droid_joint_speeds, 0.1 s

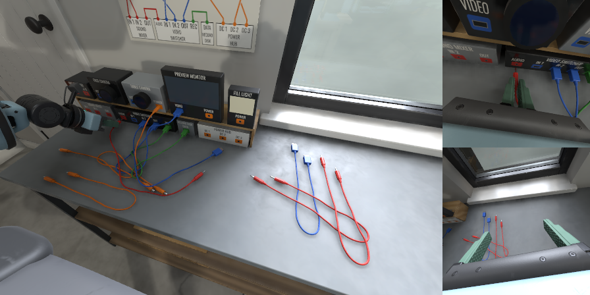R joints 128 80 -63 129 80 -79 42, 505 -343 264, 69 11 -71, 15 -99 -1, 110. L joints 141 81 -124 91 88 -27 5, 603 548 31, 71 -8 -70, -11 -99 0, 9. Torso joints 275. Base. Head 17 46. Camera 230 24 432, 67 21 -72, 29 -96 0

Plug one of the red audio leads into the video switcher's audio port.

[0.00, 0.00, 0.00, 0.00, 0.00, 0.00, 0.00, 0.00, -0.04, -0.08, 0.03, -0.13, 0.23, -0.02, -0.20, 1.00, 0.000, 0.000, 0.000, 0.00, 0.00, 0.00]
